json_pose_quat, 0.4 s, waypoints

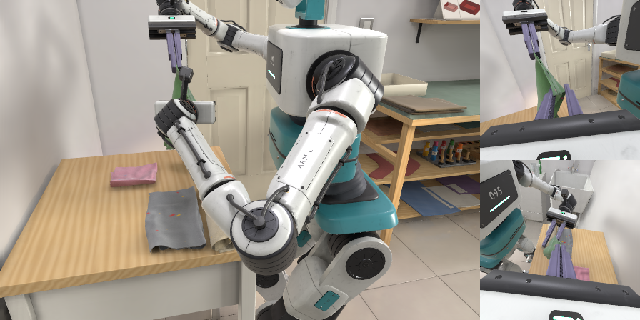R 384 -115 1112, -11 76 -64, 99 14 0, 2. L 337 -58 1021, -10 -98 -17, -99 10 0, 23. Base. Camera 292 841 1270, -7 -91 -41, -100 8 0
{"right": {"position": [0.384, -0.115, 1.112], "rotation": [0.320, -0.593, -0.685, -0.277], "gripper": 0.002}, "left": {"position": [0.337, -0.058, 1.021], "rotation": [0.478, 0.513, -0.568, 0.431], "gripper": 0.023}, "base": [0.000, 0.000, 0.000]}

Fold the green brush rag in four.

{"right": {"rotation": [0.320, -0.592, -0.686, -0.277], "gripper": 0.000}, "left": {"position": [0.339, -0.058, 1.021], "rotation": [0.479, 0.512, -0.569, 0.431], "gripper": 0.009}}
